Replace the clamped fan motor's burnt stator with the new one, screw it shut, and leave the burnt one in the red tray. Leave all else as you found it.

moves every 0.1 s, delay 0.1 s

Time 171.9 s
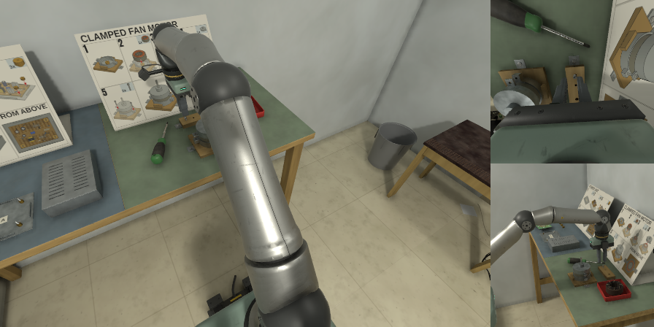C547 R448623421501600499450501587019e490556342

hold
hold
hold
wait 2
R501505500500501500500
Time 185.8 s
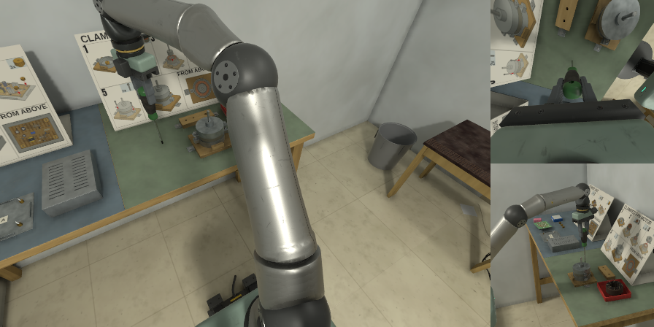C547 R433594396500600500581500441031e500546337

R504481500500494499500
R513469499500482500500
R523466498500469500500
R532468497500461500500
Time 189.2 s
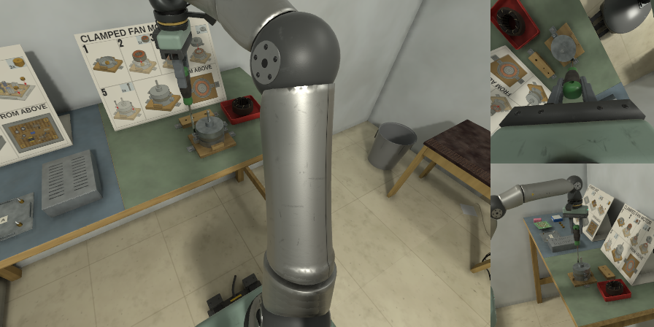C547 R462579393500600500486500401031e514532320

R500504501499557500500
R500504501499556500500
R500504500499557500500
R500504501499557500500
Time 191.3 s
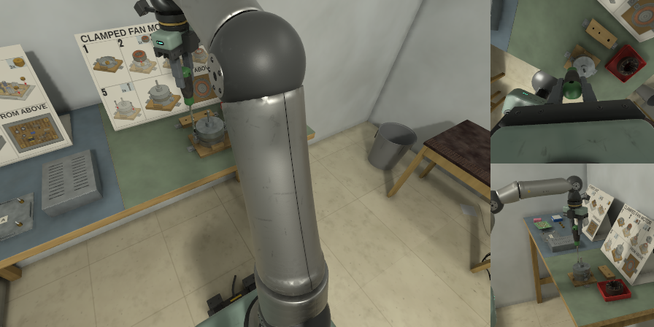C547 R463579393500600500541500591031e504529313

R499497500500455500500
R499500501500446500500
R500500501501444500500
R500500501500443500500
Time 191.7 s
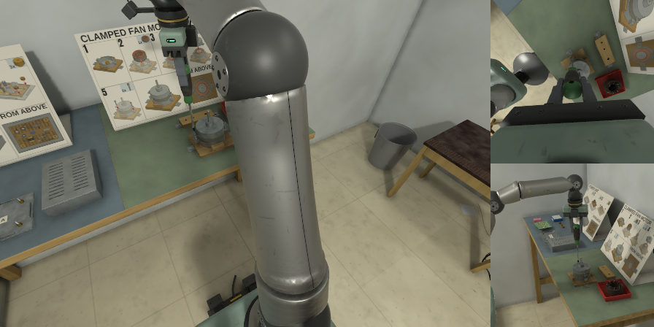C547 R462577393500600500485500599031e505530314

R499499500500443500500e508501506
R499500500500444500500
R500500500500444500500
R499500500500443500500
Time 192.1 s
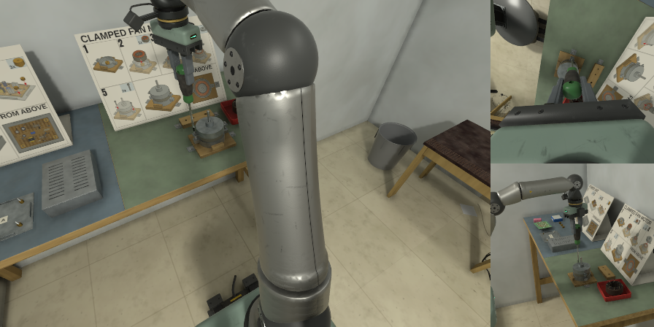C547 R462578393500600500414500552031e507530316

R500500500500444500500
R500500500500444500500
R499500499500443500500
R499500499501443500500
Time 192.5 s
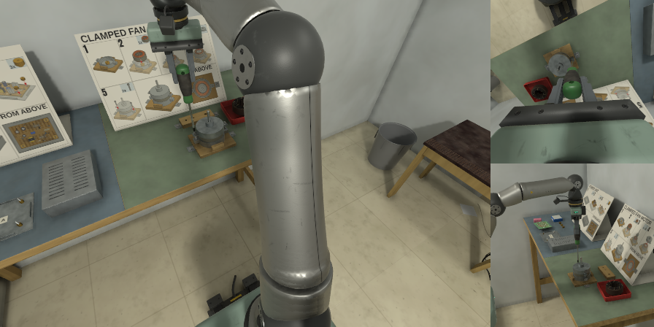C547 R462578393500600500405500468031e510531317

R500500499501444500500
R500499499500444500500e509503506
R500500499500443500500
R501500500500443500500
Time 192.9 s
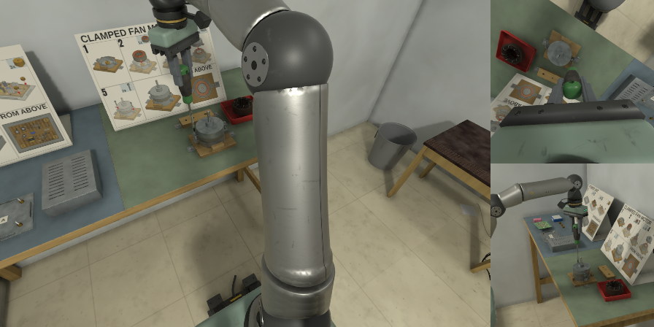C547 R462577393500600500464500407031e513531319

R500500500500443500500
R500500500500444500500
R500500499501444500500
R500500499501444501500
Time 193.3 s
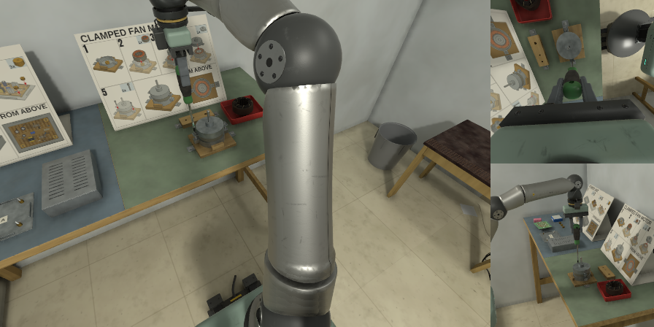C547 R462577393500600500548500412031e516532321

R501500500500447500500e510505508
R501500500500467500500
hold
hold
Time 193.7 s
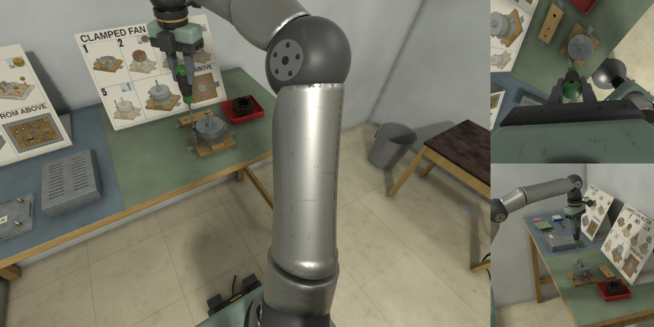C547 R462577393500600500594500465031e519534324

R500500500500500500500
hold
R500500500
R500504500
R500507500500504500500
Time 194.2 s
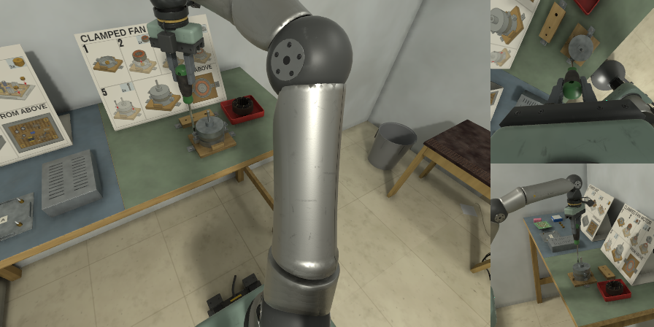C547 R462578393499600500594501467031e520533324

R500505500500524500500
R499503500499545499500
R498503501499554499500
R499503501499557500500
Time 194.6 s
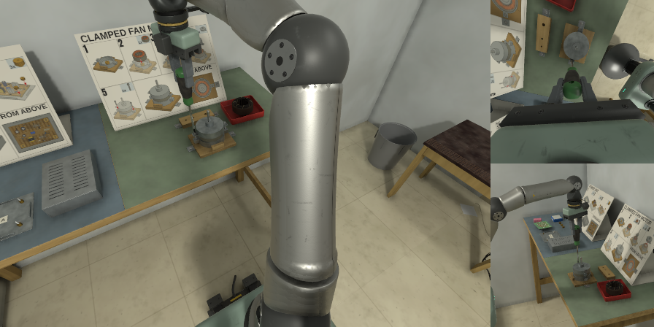C547 R462579393500600500570500428031e518533322

R500503501499558500500
R500503500499557500500
R500503500499557500500
R500503500499558500500
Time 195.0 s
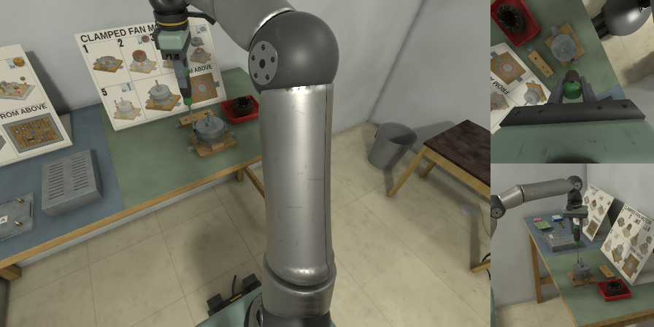C547 R462579393499600501490501400031e514531320

R499503501499557500500e495500499
R500503501499557500500
R500503501499557500500
R500503500499557500500
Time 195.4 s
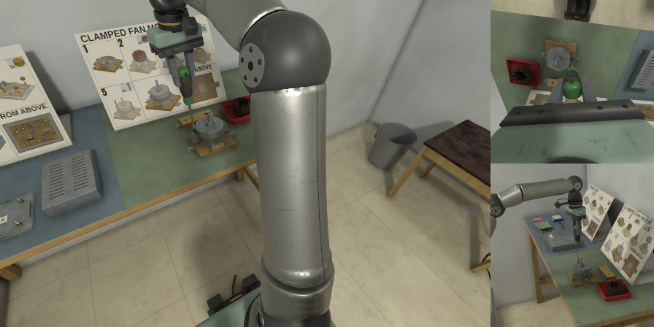C547 R462579393500600500417500444031e511531318

R500502500499557500500
R500502500499557500500
R500502500499557500500
R500502499500557500500
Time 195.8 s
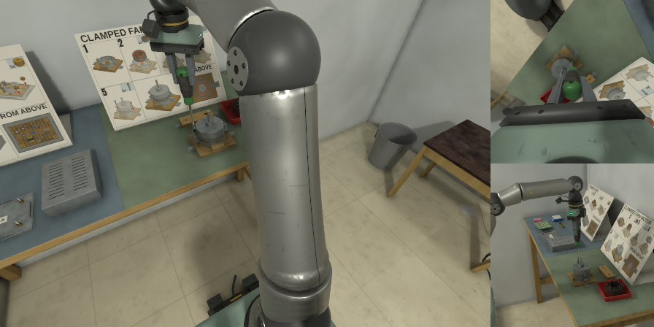C547 R462579394500600500404500527031e508530316

R500502499500557500500
R500502499499558500500
R500502500499557501500
R500502499500557500500e498499498
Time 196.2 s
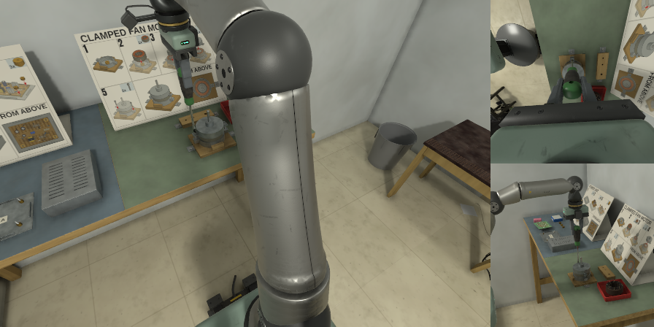C547 R462579393500600500459500591031e505530314

R499502499500557500500
R500502500500553500500
R500498500500533500500
R500495500500508500500
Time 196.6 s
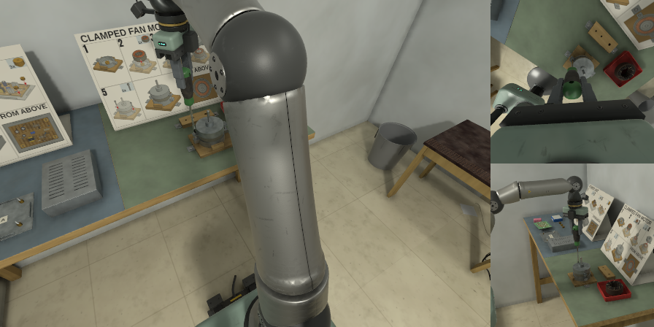C547 R463579393500600500536500593031e504529313

R500494500500478500500
R499498500500455500500
R500500501500445500500
R500500501500444500500
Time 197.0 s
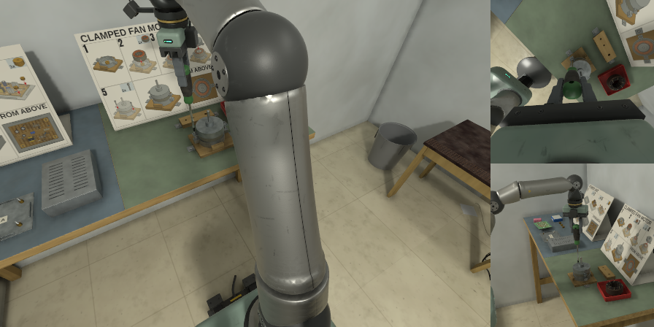C547 R462578393500600500495500600031e504530313

R499499501500444500500
R499499500500443500500
R500500500500443500500
R500500500500444500500
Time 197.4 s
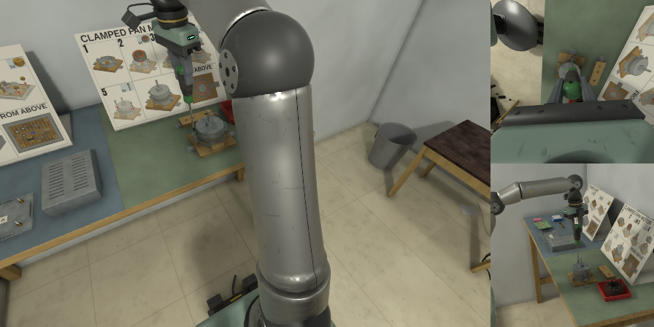C547 R462578393500600500420500560031e506530315

R499500500500444500500e508501505
R499500500500444500500
R500500500500443500500
R499500499500443500500
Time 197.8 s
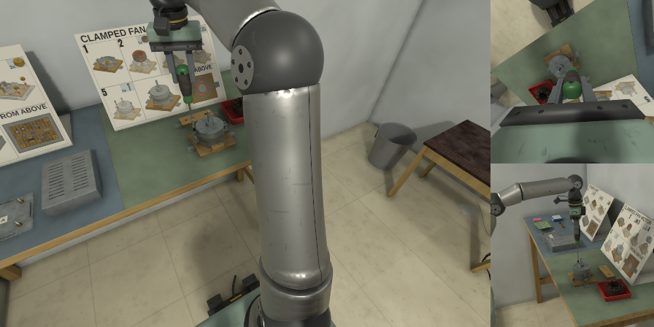C547 R462578393500600500402500478031e509530317

R500500499500443500500
R500500499500444500500
R500499499500444500500
R500500499500443500500e509503506
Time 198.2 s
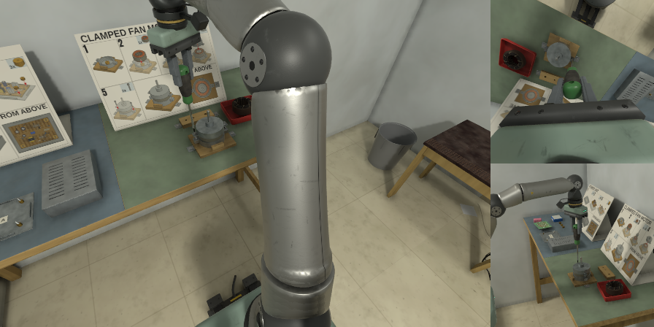C547 R462578393500600500454500411031e512531318

R500500500500443500500
R500500500500444500500
R500500499500444500500
R501500500500443500500
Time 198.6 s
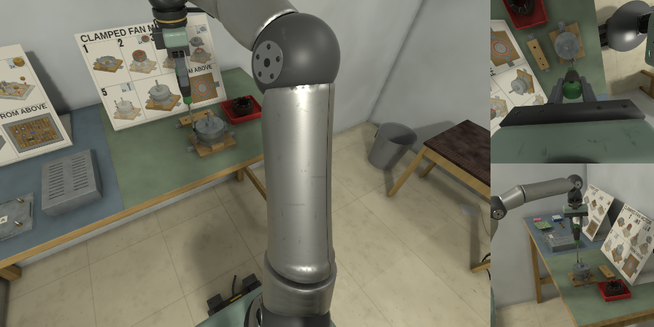C547 R462578393500600500539500408031e515532321

R501500500500443501500
R501500500500448501500
R500499499501468500500
hold
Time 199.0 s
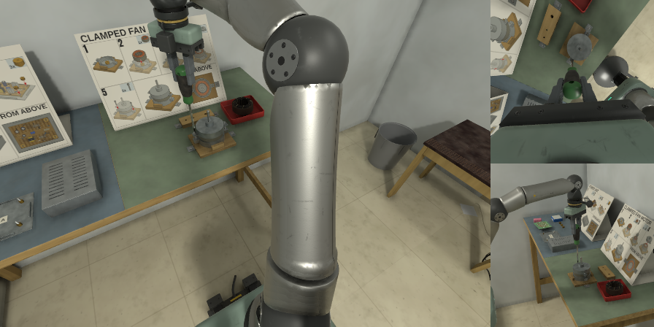C547 R462578393500600500593500463031e518533323

R500500500500498500500
hold
hold
R500503499e503501502
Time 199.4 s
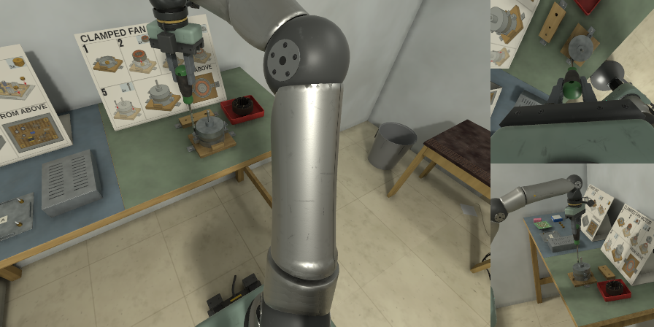C547 R462578393500600500595500468031e519533323

R500507499500504500500
R500506500500525500500
R499502500499546500500
R499502501499555499500
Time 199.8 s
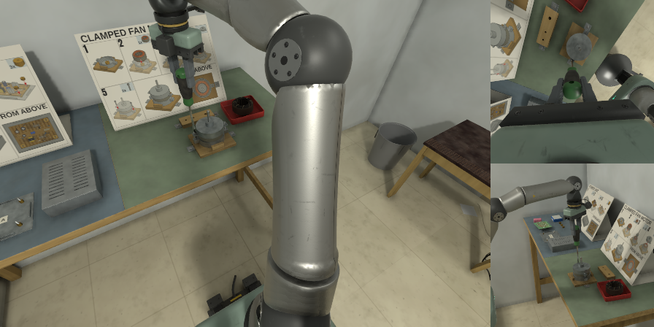C547 R462579393499600501583501444031e519533323

R499502500499557500500
R500502500499557500500
R500502500499558500500
R499502500499558499500
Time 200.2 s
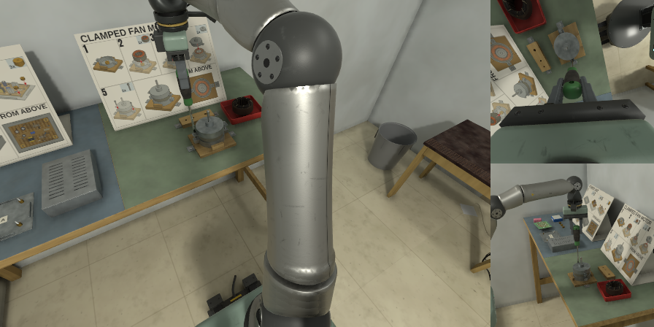C547 R462579393499600501511501401031e515531320

R500502500499557499500
R500502501499557500500
R501502500499557500500e496499499
R500502500499557500500
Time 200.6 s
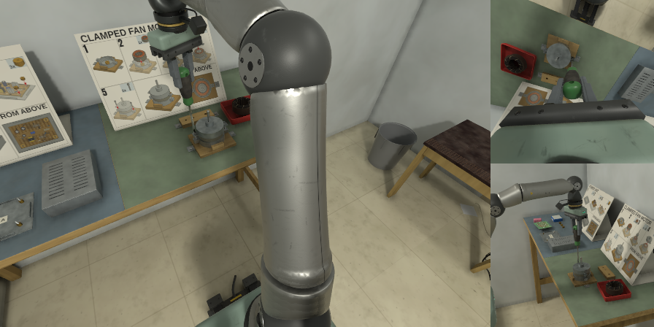C547 R462579393500600501431500427031e511531318

R501502500499557500500
R500502500499557500500
R500502500499558500500
R500502500499558500500
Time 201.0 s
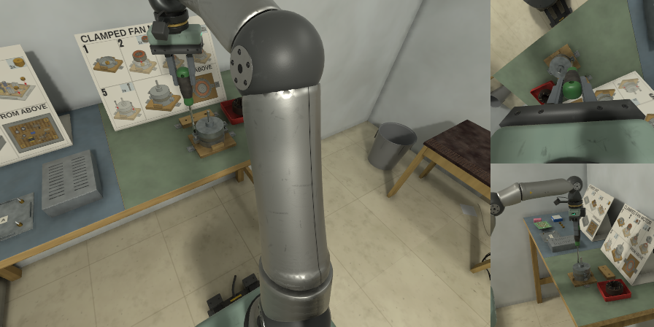C547 R462579393500600501400500506031e509530316

R500502499499557500500
R500502499499557500500
R500502499499557500500
R500502499499557501500
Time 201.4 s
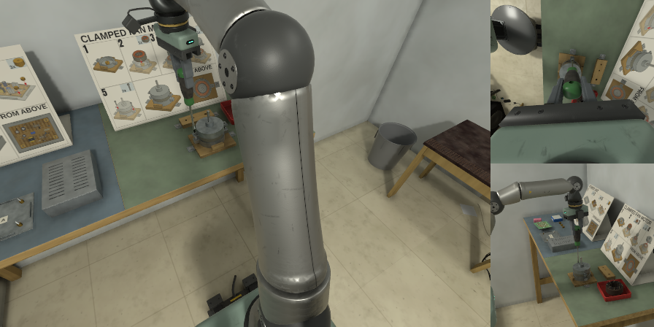C547 R462580393500600500441500581031e506530315

R500502499500557500500
R500502499500557500500e498500498
R500502499499553500500
R500498500499533501500
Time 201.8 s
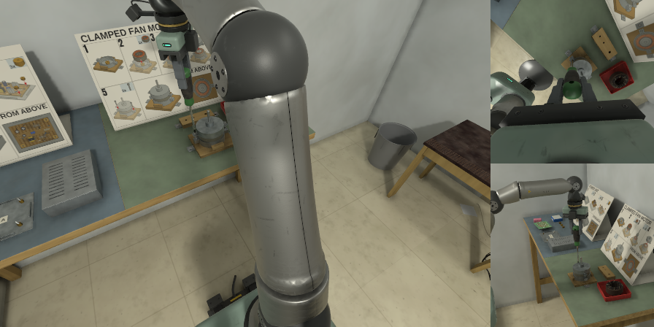C547 R463579393500600500522500598031e504529313

R499495500500508500500
R499495500500478500500
R500497500500455500500
R500499501500446500500
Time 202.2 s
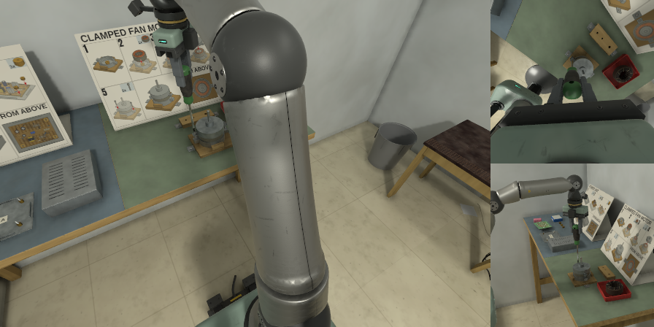C547 R462578393500600500516500599031e504530313

R500499500500444500500
R500500500500443500500
R500500500500444500500
R499500501500444500500
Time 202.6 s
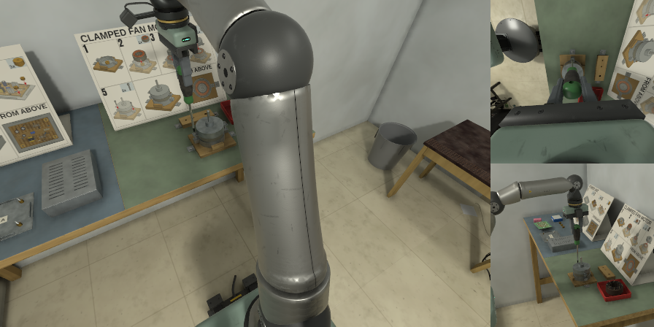C547 R462578393500600500435500576031e506530315

R499500500500443500500
R500500500500443500500
R499500500500444500500e508501505
R499500500500444500500
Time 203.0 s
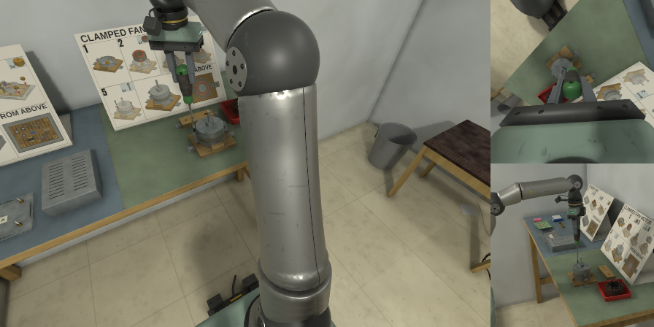C547 R462578393500600500400500499031e508530316

R500500500500443500500
R499500499500443500500
R500500499500444500500
R500499499500444500500
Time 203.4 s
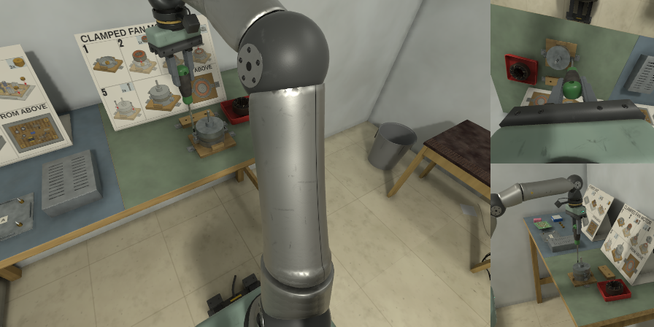C547 R462578393500600500436500423031e511531318

R500499499500444500500
R500500500500443500500e509503506
R501501500500443500500
R501500500500444500500
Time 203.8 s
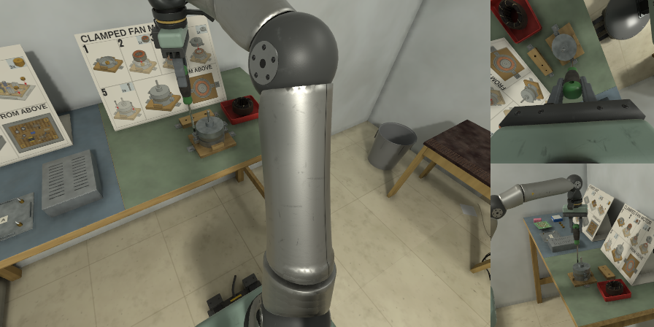C547 R462578393500600500518500402031e514532320

R500499499500444500500
R500500499500444500500
R501500500500447500500
R500500500500467500500e508503506
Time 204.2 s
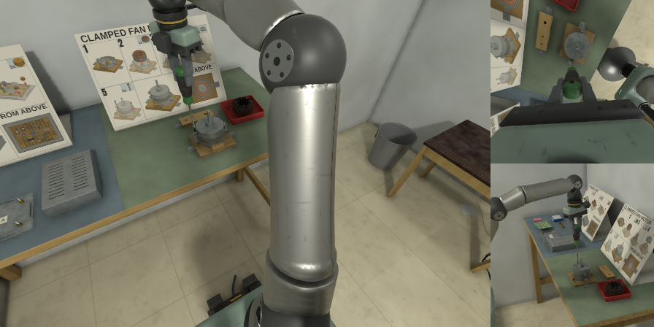C547 R462578393500600500586500449031e517533322

R500500500500489500500
hold
hold
R500504500
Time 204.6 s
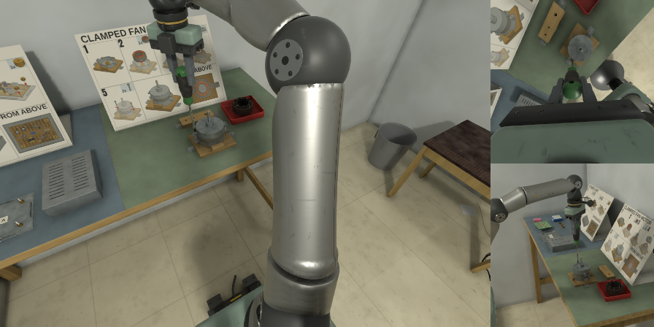C547 R462578393500600500594500467031e519534324

R499507500500504500500
R499505500500524501500
R500502500500545500500
R499502501499554500500
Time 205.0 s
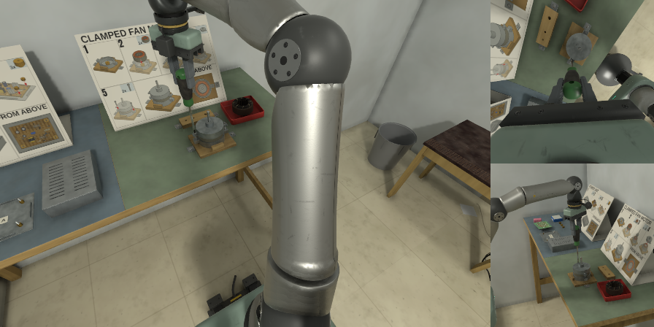C547 R462580393500600500583500444031e519533323

R499502501499557500500
R500502500500557500500
R500502500500557500500
R500502501499558500500
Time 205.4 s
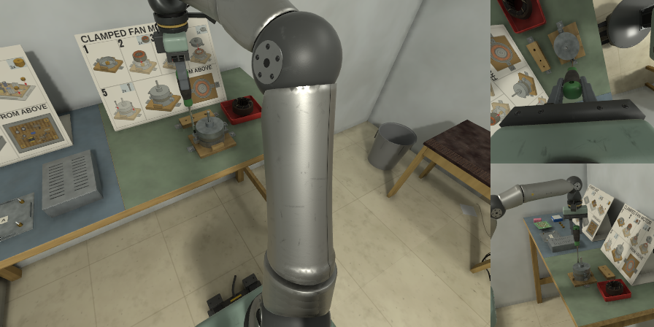C547 R462580393499600501512501401031e515531320

R500502501499557500500
R500502500499557500500
R500502500499558500500
R500502500499557500500e495501499
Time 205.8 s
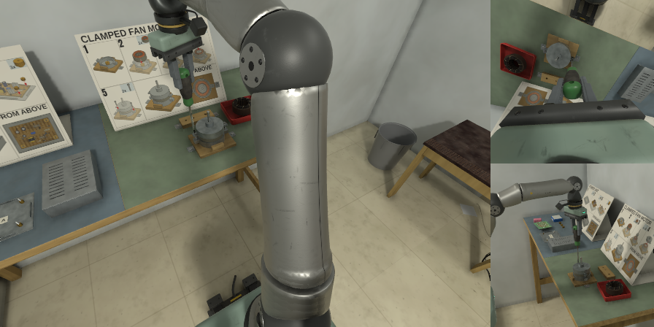C547 R462580393499600501431500427031e511530317

R500502500499557500500
R500502500498557500500
R500502500499557500500
R501502499499557500500
